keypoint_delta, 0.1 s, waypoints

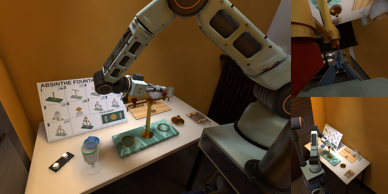R 95 252 579, 84 26 48, -50 0 87, 0. Base. Camera 535, 3 46 89, 100 -6 0

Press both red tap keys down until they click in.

R503482508503501494495501506 B500500500
